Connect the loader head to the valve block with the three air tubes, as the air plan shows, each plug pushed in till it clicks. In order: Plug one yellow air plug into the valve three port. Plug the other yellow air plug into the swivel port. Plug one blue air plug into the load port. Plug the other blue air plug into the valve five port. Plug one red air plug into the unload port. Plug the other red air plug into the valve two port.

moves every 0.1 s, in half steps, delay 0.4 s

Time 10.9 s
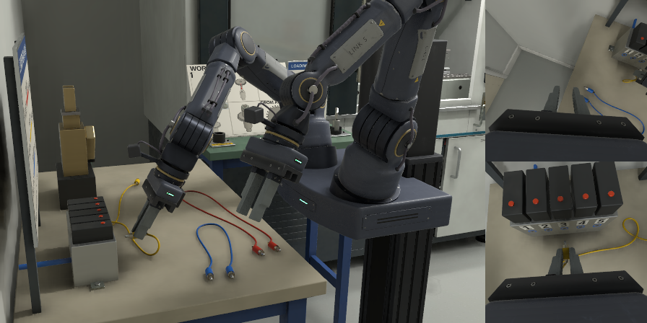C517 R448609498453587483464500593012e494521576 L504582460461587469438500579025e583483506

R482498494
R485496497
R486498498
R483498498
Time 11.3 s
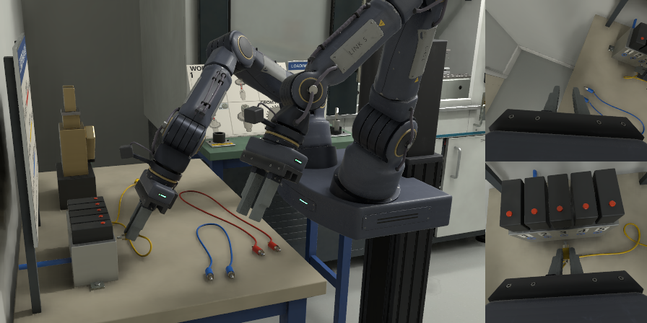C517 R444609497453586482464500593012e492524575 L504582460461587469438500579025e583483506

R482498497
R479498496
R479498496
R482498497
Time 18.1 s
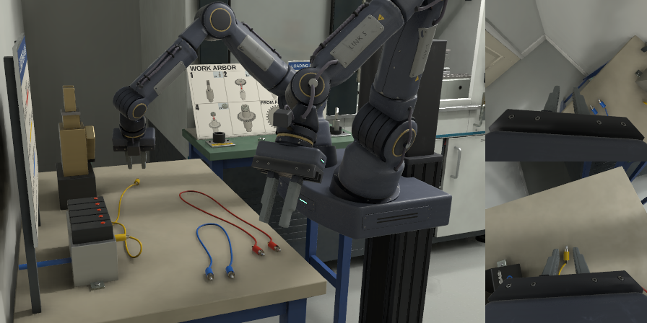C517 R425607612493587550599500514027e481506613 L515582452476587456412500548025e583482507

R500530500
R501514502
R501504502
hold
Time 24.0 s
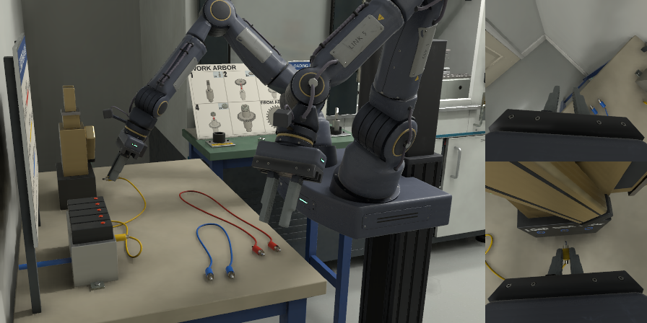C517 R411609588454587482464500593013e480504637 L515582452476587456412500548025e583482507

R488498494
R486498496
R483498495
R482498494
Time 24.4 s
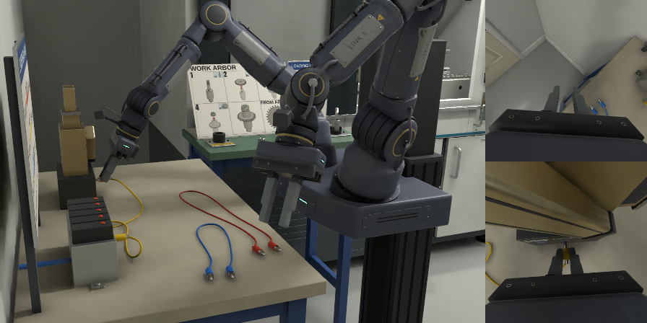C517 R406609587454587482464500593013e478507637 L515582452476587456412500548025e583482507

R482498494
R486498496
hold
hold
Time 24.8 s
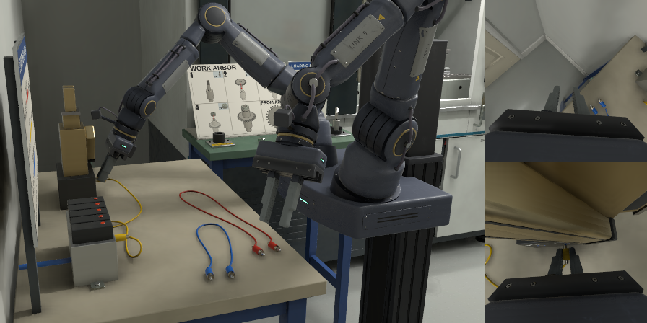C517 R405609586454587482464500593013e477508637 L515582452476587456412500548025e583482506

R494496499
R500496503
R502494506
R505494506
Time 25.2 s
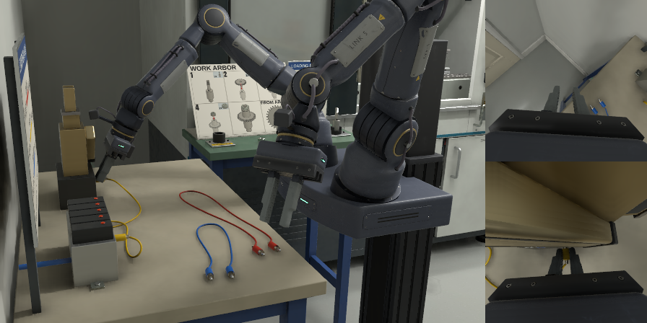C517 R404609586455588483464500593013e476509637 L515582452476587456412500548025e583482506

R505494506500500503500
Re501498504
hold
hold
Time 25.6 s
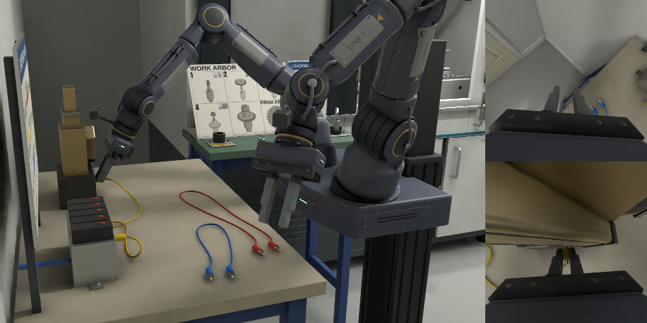C517 R404609586454587482463500593013e477508637 L514582452476587456412500548025e583482506

R501498502
R503498503500500500500
R503498503
hold
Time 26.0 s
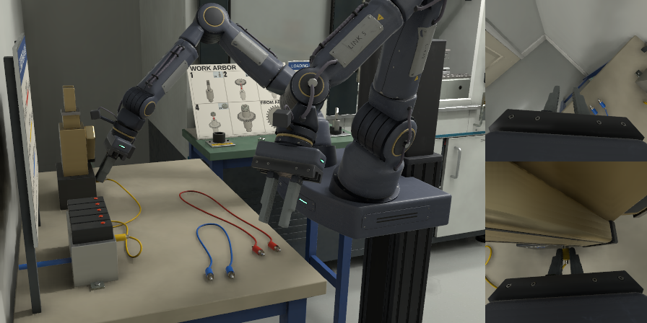C517 R404609586453587481463500593013e477508638 L515582452476587456412500548025e583482507

R501498502500500500500
hold
hold
hold
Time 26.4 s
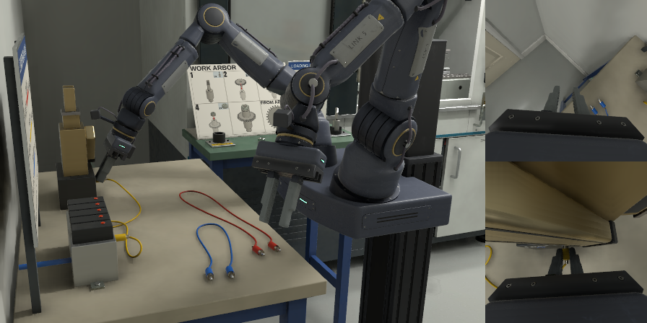C517 R404609586453586481463500593013e476508638 L515582452476587456412500548025e583482507

R501498502500500500515
R501498502500500500513
hold
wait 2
R508490504
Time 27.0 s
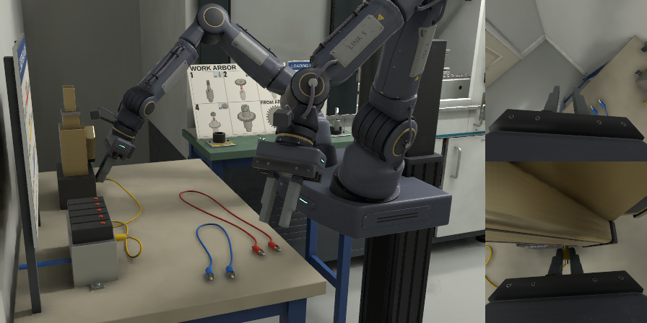C517 R404609586454587481463500593013e476508638 L515582452476587456412500548025e583482507

R516474507501502502500
R527452509
R538432506500498500500
R550436486500490500500
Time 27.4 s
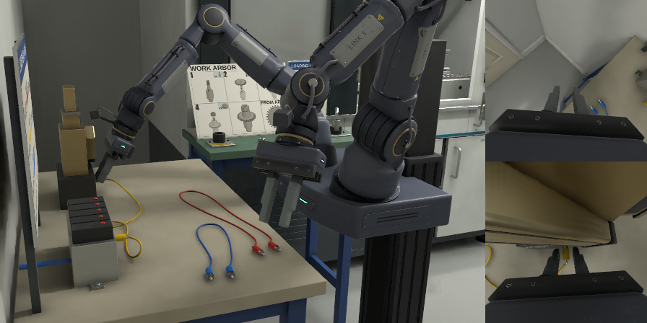C517 R404609586454587481463500593026e476508638 L515582452476587456412500548025e583482507

R559450452500480500500
R566474422500474500500
R567490408500470500500
R565500405500468500500
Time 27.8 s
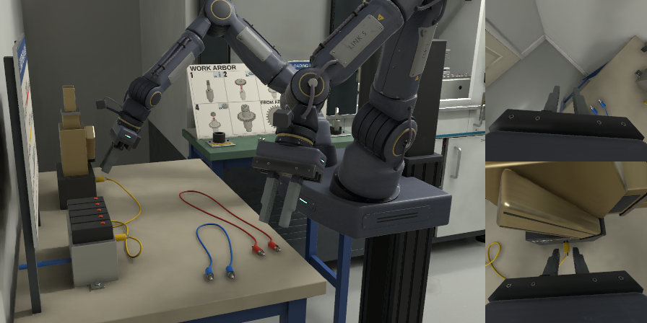C517 R409601587453586482463500593026e482502640 L515582452476587456412500548025e583482507

R562502404500468500500e486510473
R563502403499468498500
R565502402499468498500
R565502405500470500500
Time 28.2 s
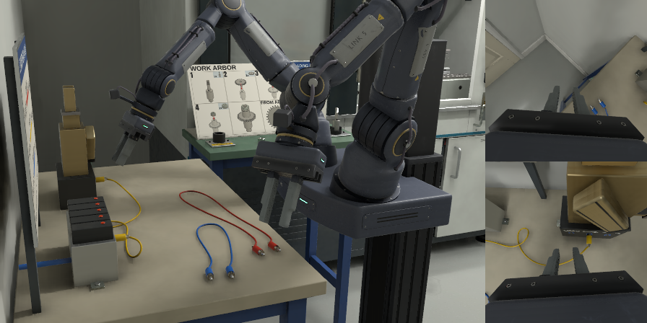C517 R420594576456586475450500587026e487497639 L515582452476587456412500548025e583482506

R566502403500468500500
R563502406500468500500
R563502406500468500500
R564502407500470500500
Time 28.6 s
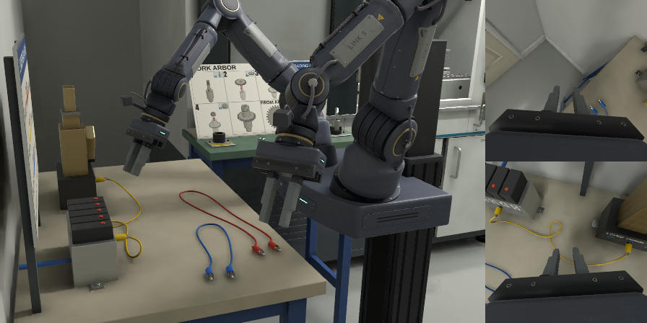C517 R433594556463586466432500573026e484499632 L515582452476587456412500548025e583482506

R566500406500468500500e483532450
R564500407500468500500e482536448
R563502409499470498500e485538446
R565502405497470500500e490540439 L501498502
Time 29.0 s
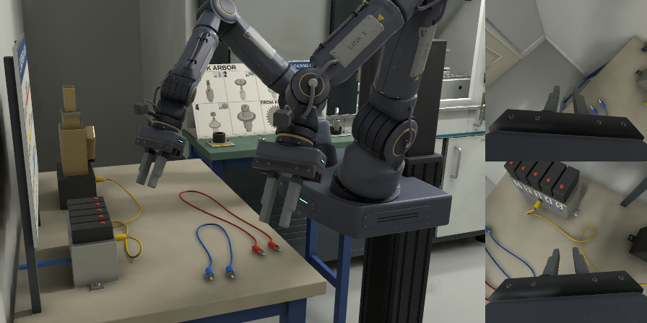C517 R447595534473587458416499554026e482503622 L515582452476587456412500548025e583482506

R564502407498468501500
R566502406498468501500
R566502406500468500500
R564508407500466500500
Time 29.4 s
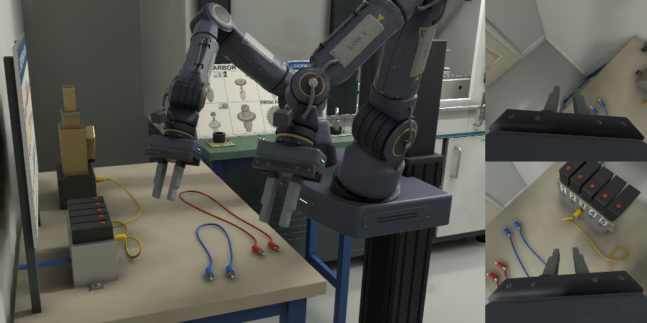C517 R459596517482587454407499536026e479509611 L515582452476587456412500548025e583482506

R561516413500466500500
R555526425497466500500
R545536441497468500500
R527538466498474501500
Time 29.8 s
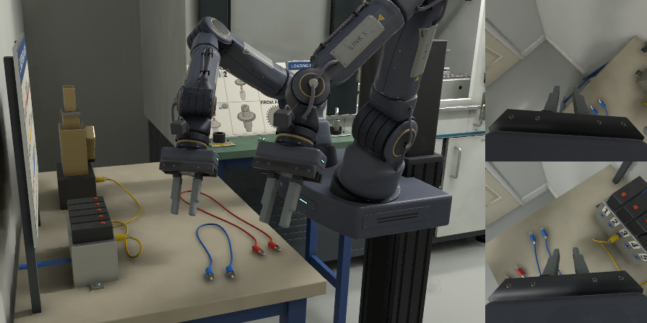C517 R472597497492587451401500515026e479518597 L515582452476587456412500548025e583482507

R514534486500482500500
R506522498500490500500
hold
hold
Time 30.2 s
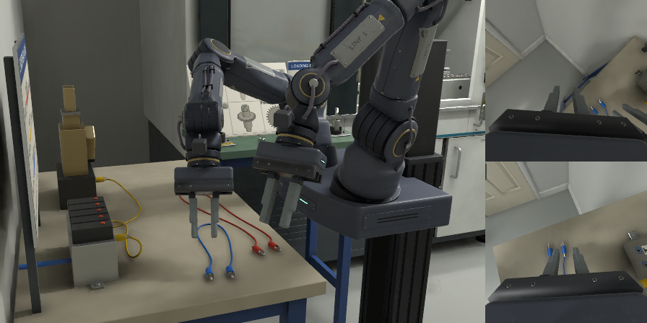C517 R485602479506587451401500488026e480531584 L515582452476587456412500548025e583482507

hold
hold
hold
hold
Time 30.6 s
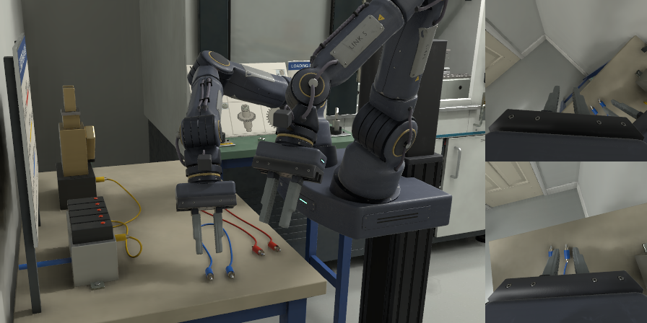C517 R487608476510587452402500479026e480536581 L515582452476587456412500548025e583482507

hold
R501510504
R501524504
R502540506e492528499
R504546505
R504542505
R501526502498498501500
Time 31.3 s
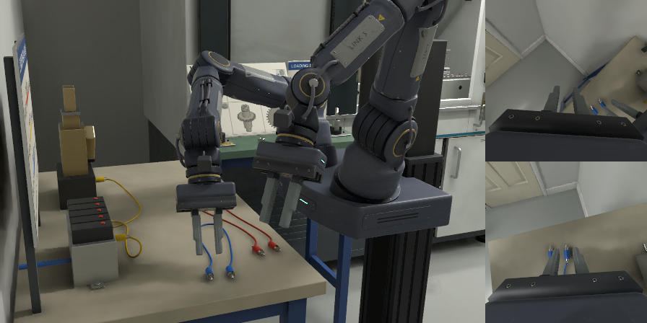C517 R487608476510587451402500479026e480537581 L515582452476587456412500548025e583482507

R501514502
hold
hold
R500498503500500500475
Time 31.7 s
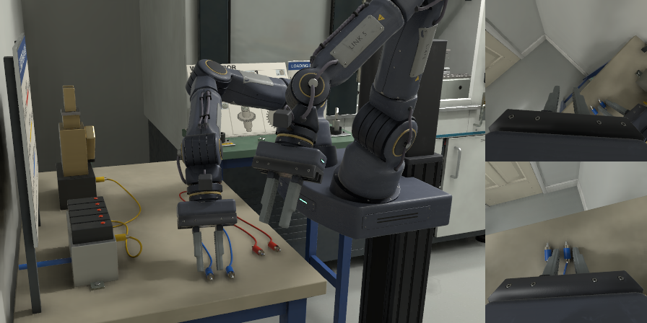C517 R487618477510587452402500479026e479542580 L515582452476587456412500548025e583482507

hold
hold
hold
hold
hold
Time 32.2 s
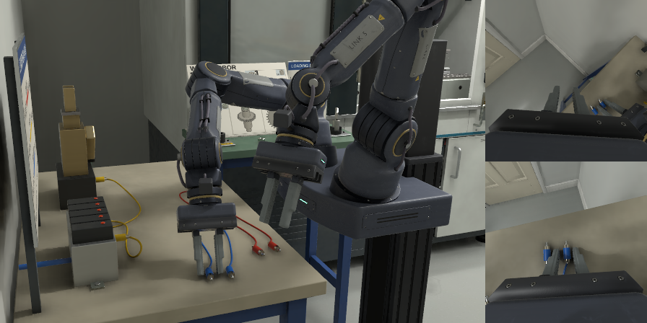C517 R487619477510587451402499478026e479543580 L515582452476587456412500548025e583482507

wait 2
R501484502500502500500
R500466503500506500500
R499440508500510500500
R492426519500516500500
R477428544500524500500
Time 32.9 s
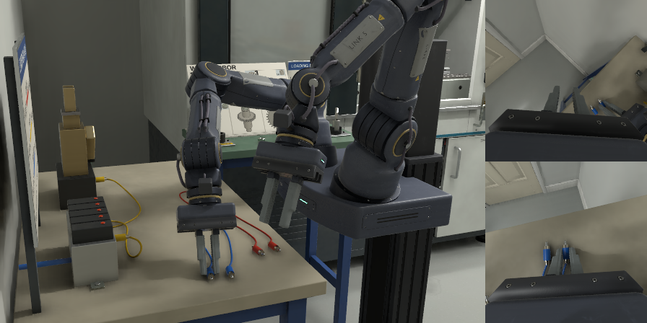C517 R487619477510587451402499478012e479543580 L515582452476587456412500548025e583482507

R461444570500530500500 L501498504
R450468588500532500500 L496502511500494500500
R447486597500532500500e488444574 L489508519500488500500
R444496599500534500500 L481516531500480500500
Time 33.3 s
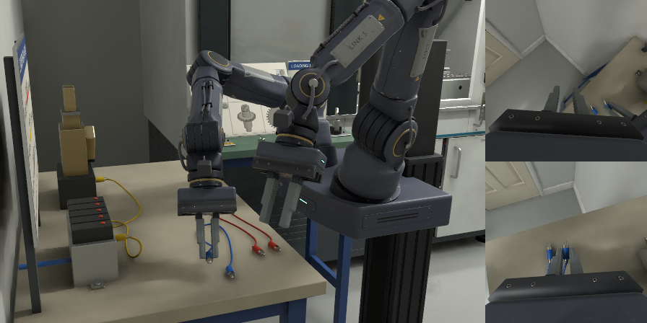C517 R486609478507587451401499485012e480535582 L515582452476587456412500548025e583482507

R445498598500534500500 L473520543500472500500
R445498598500532500500 L470524552500466500500
R446498599500532500500 L467528557500462500500
R445498601500532500500 L467530557500462500500
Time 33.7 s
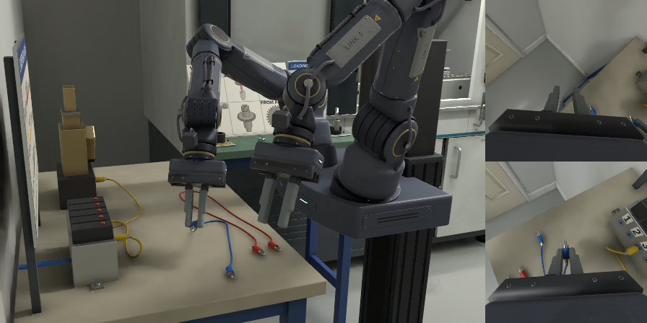C517 R476601494496587450400499508012e478520596 L514583453478587455410500544025e582482506

R446498599502532499500e513464554 L464532557500460500500
R443498602502534499500e513470554 L465536559500460500500
R446498599500532500500e516472549 L467544557500460500500
R453498592500530500500e518474542 L475554548500464500500
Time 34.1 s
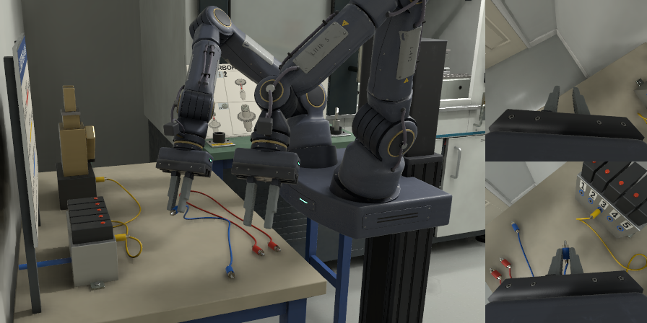C517 R466601512485586452404499528012e480509609 L508587461487587452404500526025e571484503

R459496579500526500500e516480533 L480558536500470500500
R470498555501518502500e509488521 L491550520500480500500
R482498538501512502500 L496538511500488500500
R492498519500506500500 L500518503
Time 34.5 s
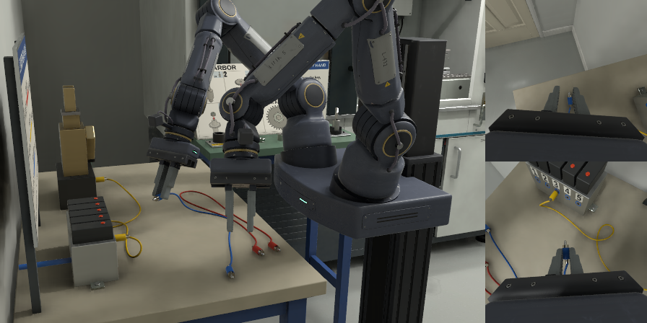C517 R453601534474586457414500552012e483502620 L500596474502587450400500495025e553488502

L501506502
hold
hold
hold
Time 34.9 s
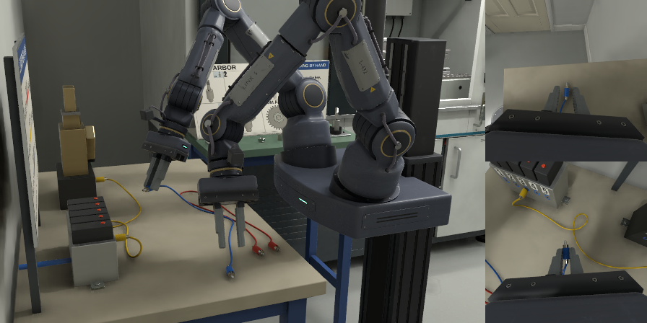C517 R446600547468586461423500563013e485499625 L497606479511587451402500479025e540494503

hold
R503500497
hold
hold
hold
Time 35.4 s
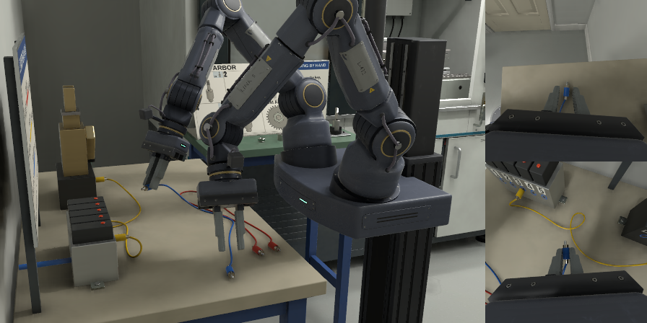C517 R446600547468586462423500564012e485499626 L497607479511587451402500479025e539495502

L500510500
L499524498
L499542498
L500548500
L500542500
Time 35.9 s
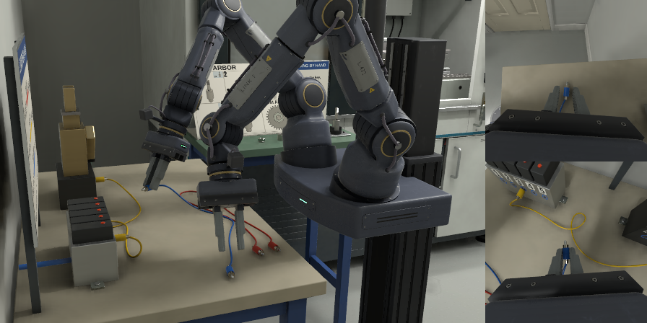C517 R446601547468586461423500564012e485499625 L497607479511587451402500479025e539495502

L500528500
L501514502
hold
hold
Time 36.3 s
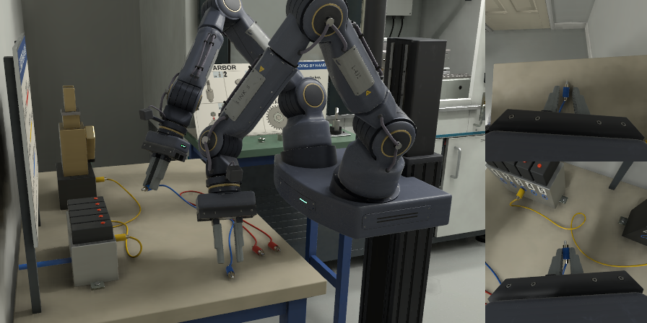C517 R446601547468586461423500564012e485499625 L496615479511587451402501479025e534499502

L501498502500500500475
hold
hold
hold
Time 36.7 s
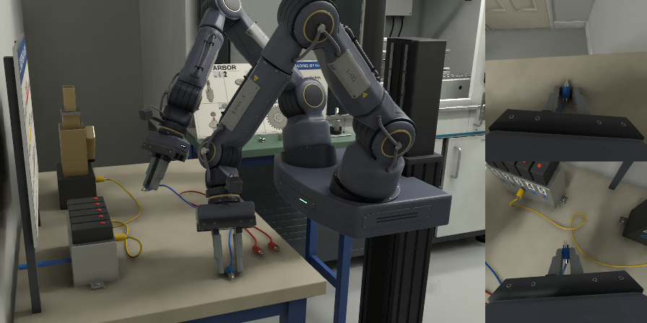C517 R446601547468586461423500564012e485499625 L496619479511587451402500479025e531501502

hold
hold
hold
hold
L501484502498502501500
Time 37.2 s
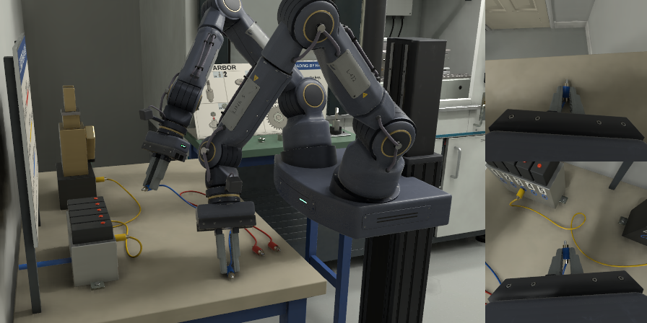C517 R446601547468586461423500564012e485499625 L496619479511587451402500479012e531501502

L501466502498506501500
L498442504500510500500
L493428508500516500500
L480428516500526500500
L467444526500532500500e534478504
L459468535500536500500e511492501
L454488539500538500500
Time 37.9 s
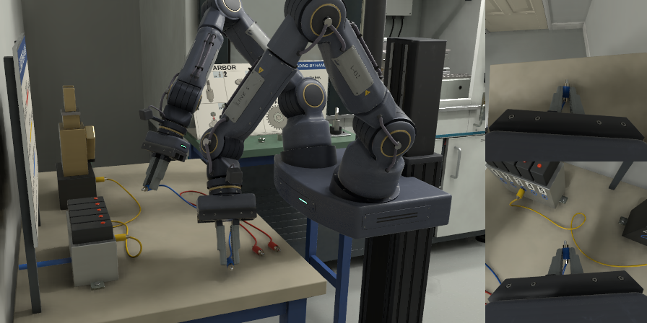C517 R446601547468586461423500564012e485499625 L496614479509586451402500481012e535497503

L453496543500538500500
L454498542500538500500
L451496542500538500500
R501498504500502500500 L453498543501538502500
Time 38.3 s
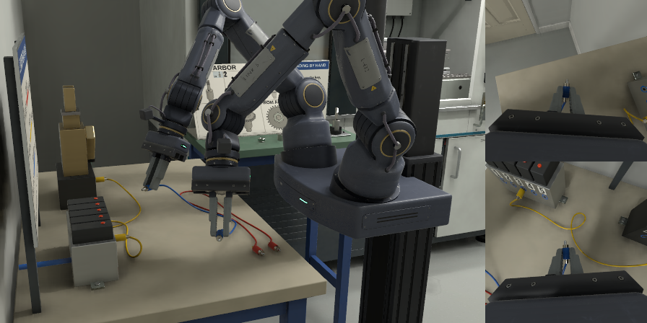C517 R446601547468586461423500564012e485499625 L490601484498587450400500503012e543492504

R494498515500506500500 L454498542501538502500
R485498530500512500500 L454498542500538500500
R474498551500520500500 L454496542498536501500
R462498571500526500500 L454496545498538501500
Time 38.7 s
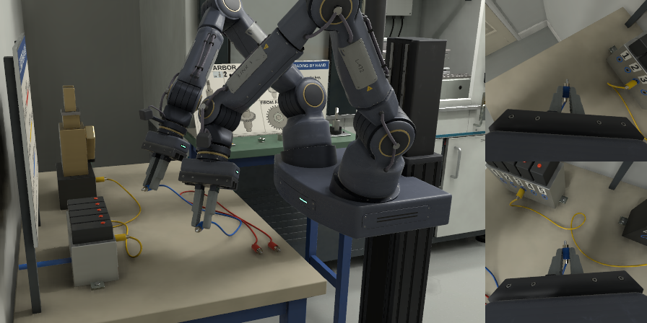C517 R446601547468586461423500564012e485498625 L480601492485587452405500530012e540493505

R453498589500532500500 L454496545501538502500
R450498594501536502500 L455496543501538502500
R440506594501538502500 L454498545500538500500
R431516581500538500500e488512510 L453500543500538500500
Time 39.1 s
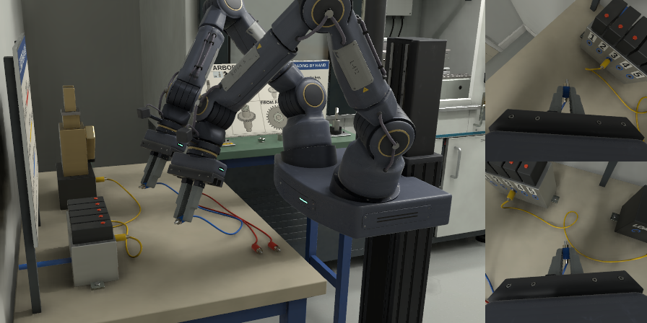C517 R444601551466587463427500568012e487497627 L471601499475587457414500552012e537494507

R427530553500530500500 L448508537500538500500
R433536525500522500500 L442516526501538502500
R453530505501512502500 L438526512501532502500
R470520498501506502500 L439534500500528500500
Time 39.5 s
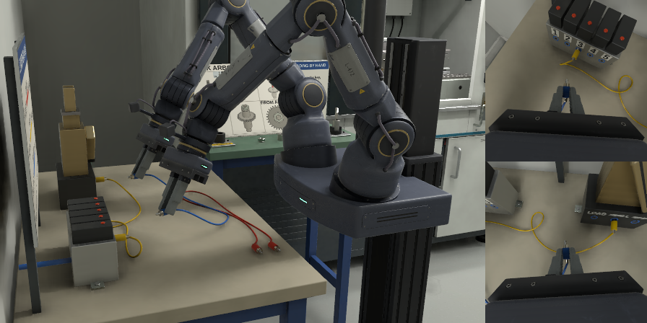C517 R432601571457586474448500585012e489495631 L460600509462587467434500575012e535495507

R486508496 L452530495498520501500
L472522494500510503500
R503498500 L489508496501504502500
hold
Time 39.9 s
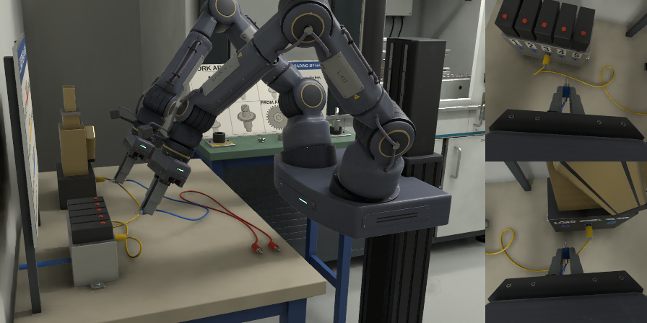C517 R418608578454587481463500593012e483501629 L448604515455587478455500589012e529501505

hold
hold
R493500495500500497500
R485500491
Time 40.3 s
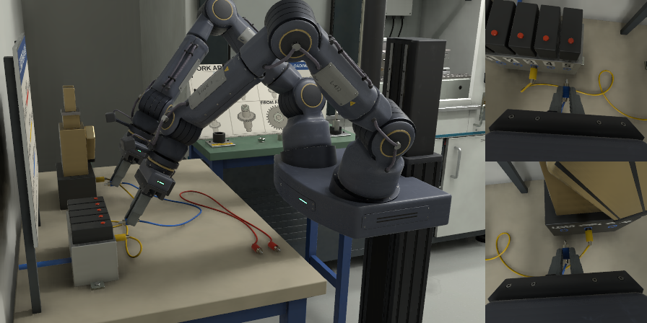C517 R416609577453586482463499593012e482502628 L441609514453586482464500593012e524507503

R480500491500502497500 L501500502
R481498492
R483498495500500500500
R488498494
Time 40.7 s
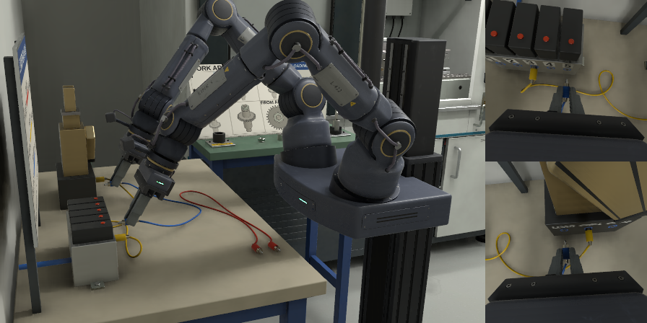C517 R416609577453587482463499593012e481503628 L440609514453587482464499593012e524507503

R488498494
R488498494
R485498494
R484498493
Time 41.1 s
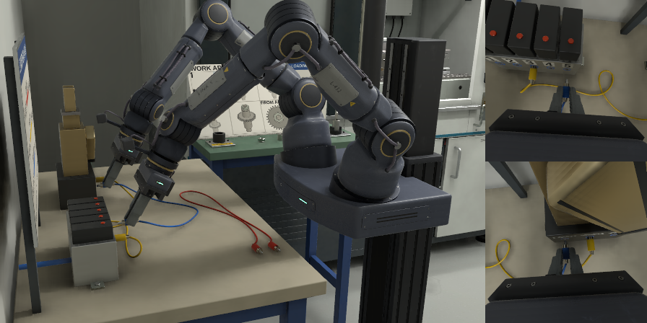C517 R412609575455587482464500593012e478506629 L440609514453587482464499593012e524507503

R481498492
R482498494
R485498494
hold
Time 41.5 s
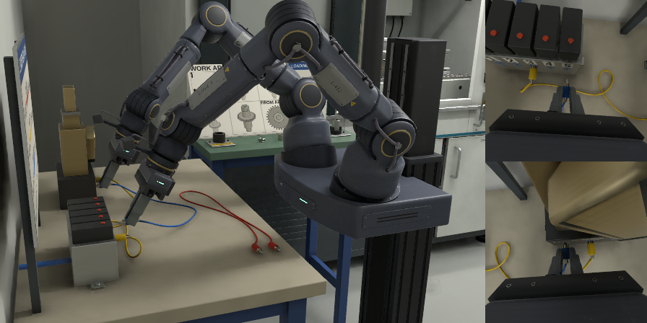C517 R410609575456588483464500593012e477507629 L441609514453587482464499593012e524507503

hold
R493498498 L492502493
R498496501 L484502490500500497500
R503494503 L481502489
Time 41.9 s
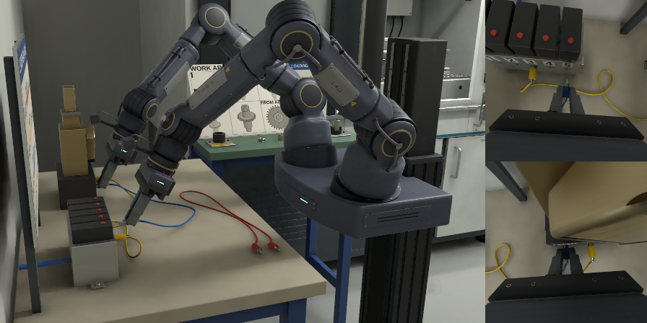C517 R409609574456588483464500593012e476508629 L441609514453587482464499593012e524507503

R504494505 L484498493
L486498496e492514491
L489496496
L489496496
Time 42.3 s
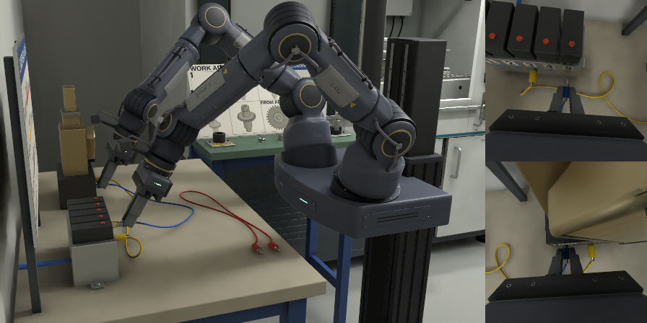C517 R409609574455588483464500593012e477508629 L439609513454587482464500593012e523509502

L487498493
L485498491
L483498491
L483498491498500504500
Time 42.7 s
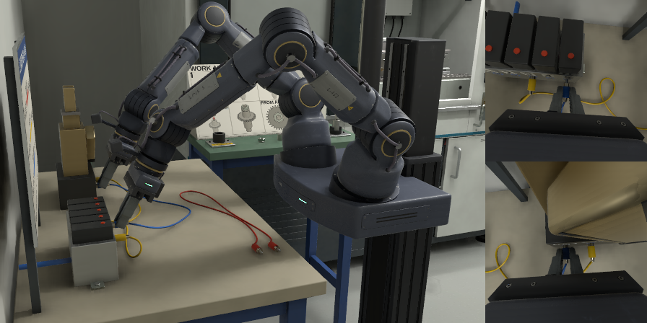C517 R409609574455588482463500593012e477507629 L435609511455587483464500593012e522511501

L484498493
hold
hold
R500500500500500500500
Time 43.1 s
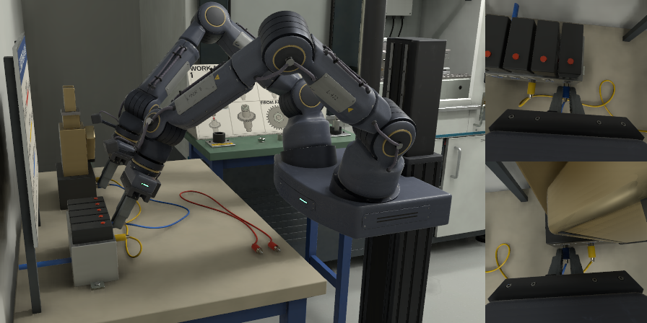C517 R409609574455587482463500593012e477507629 L434609511455588483464500593012e521512500

hold
hold
hold
R501500502500500500514
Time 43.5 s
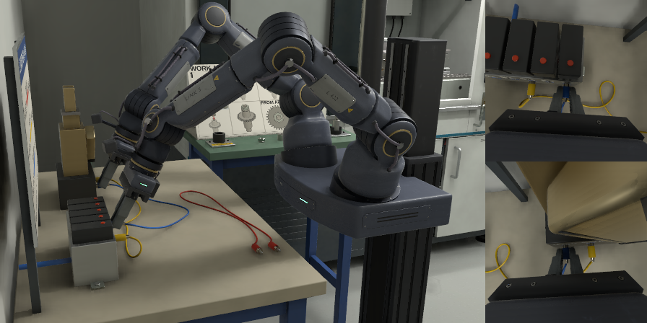C517 R409609574455587482463500593012e477508629 L433609511456588483464500593012e520513500

R501500502500500500513
hold
hold
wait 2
R502498499
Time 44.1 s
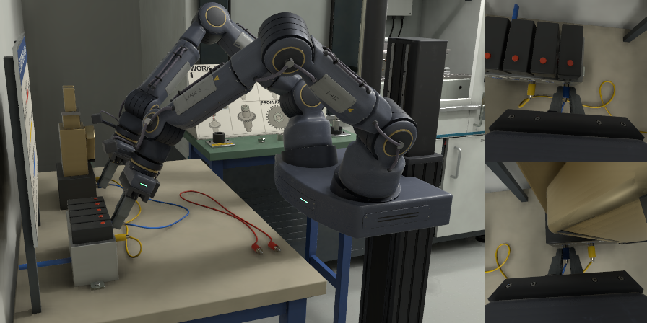C517 R409609574455587482463500593012e477508629 L433609511456588483464500593012e520513500

R507484502 L489498496
R516468507500502500500 L496496501
R530444512500500500500 L500494503
R542430515500496500500 L502494506
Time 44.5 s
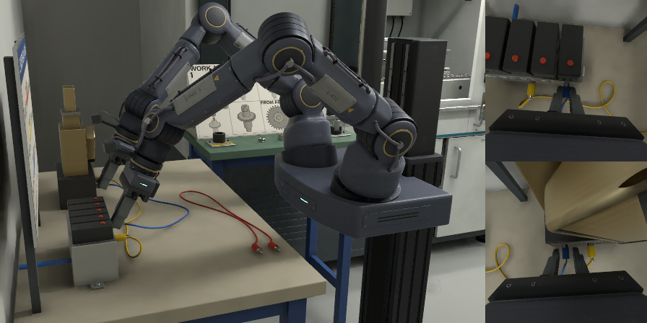C517 R409609574455587482463500593025e477508629 L433609511456588483464500593012e520513500

R558432512500484500500
R570452508500472500500
R572472504500464500500
R571486502500460500500
